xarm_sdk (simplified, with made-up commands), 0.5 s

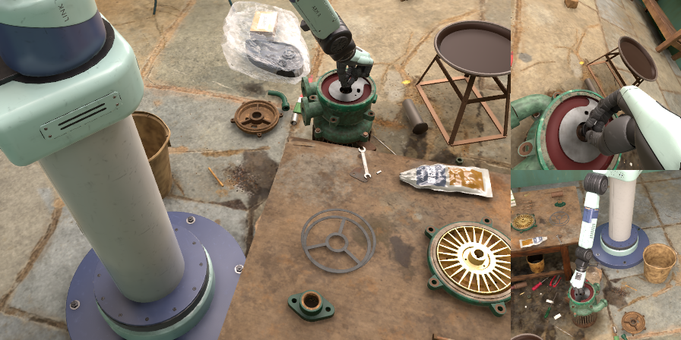R 683 75 324, -6 2 -100, 99 11 -6, 1, tips 15 36 124, 23 53 124, 6 53 123, -10 40 64, -21 39 58. Camera -54 -648 1187, 32 55 -77, 82 -57 -6
arm.set_servo_cartesian([683.3, 74.6, 324.3, -176.8, -1.4, 96.2])
arm.set_gripper_position(13)
arm.move_thumb(14.6, 36.5, 124.4)
arm.move_index(23.3, 53.4, 123.7)
arm.move_middle(6.4, 52.6, 123.2)
arm.move_ring(-10.0, 40.0, 63.9)
arm.move_little(-21.0, 38.8, 57.5)

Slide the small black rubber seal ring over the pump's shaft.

arm.set_servo_cartesian([672.0, 73.8, 310.0, -178.2, 0.7, 96.1])
arm.set_gripper_position(0)
arm.move_thumb(15.9, 50.5, 119.3)
arm.move_index(22.5, 50.4, 122.8)
arm.move_middle(5.4, 50.6, 122.5)
arm.move_ring(-9.8, 39.9, 58.4)
arm.move_little(-20.6, 39.6, 53.1)
